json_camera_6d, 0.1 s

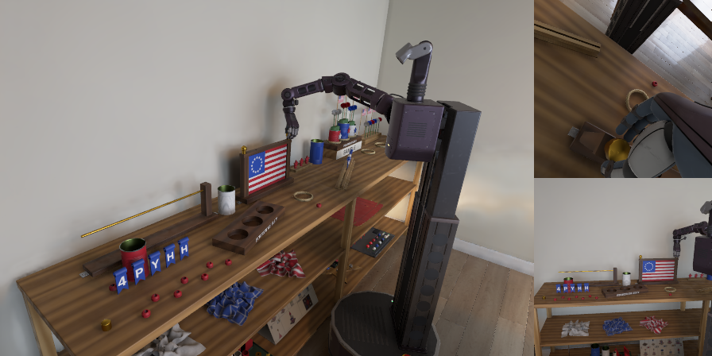R 116 -227 1762, -30 72 63, 57 66 -48, 32, tips 13 17 105, 17 61 105, 3 61 105, -10 62 102, -23 64 92. Base. Camera 701, 3 -93 -37
{"arm": {"position": [0.116, -0.227, 1.762], "rotation": [0.763, -0.216, 0.609, 0.572, 0.663, -0.482], "gripper": 0.032, "thumb": [0.013, 0.017, 0.105], "index": [0.017, 0.061, 0.105], "middle": [0.003, 0.061, 0.105], "ring": [-0.010, 0.062, 0.102], "little": [-0.023, 0.064, 0.092]}, "base": [0.000, 0.000, 0.000]}

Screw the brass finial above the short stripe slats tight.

{"arm": {"position": [0.116, -0.228, 1.763], "rotation": [0.685, -0.248, 0.685, 0.647, 0.638, -0.417], "gripper": 0.032, "thumb": [0.013, 0.017, 0.105], "index": [0.017, 0.061, 0.105], "middle": [0.003, 0.061, 0.105], "ring": [-0.010, 0.062, 0.102], "little": [-0.023, 0.064, 0.092]}, "base": [0.000, 0.000, 0.000]}
